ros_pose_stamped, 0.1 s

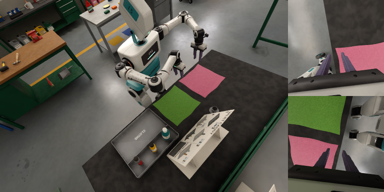R 331 104 91, 4 17 -99, -99 16 -1, 53. L 371 364 83, 2 1 -100, 98 -19 2, 44. Base. Camera 779 -655 1044, -49 35 -80, 77 60 -21
right_pose: {position: {x: 0.3307, y: 0.1036, z: 0.0910}, orientation: {x: -0.647, y: 0.757, z: 0.051, w: 0.069}}
right_gripper: {position: 0.0527}
left_pose: {position: {x: 0.3712, y: 0.3635, z: 0.0833}, orientation: {x: 0.771, y: 0.637, z: 0.011, w: 0.002}}
left_gripper: {position: 0.0441}
base: {forward: 0.0000, left: 0.0000, turn_left: 0.000}

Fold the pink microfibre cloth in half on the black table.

right_pose: {position: {x: 0.3235, y: 0.1210, z: 0.0849}, orientation: {x: -0.633, y: 0.768, z: 0.061, w: 0.081}}
left_pose: {position: {x: 0.3715, y: 0.3631, z: 0.0832}, orientation: {x: 0.771, y: 0.637, z: 0.011, w: 0.002}}
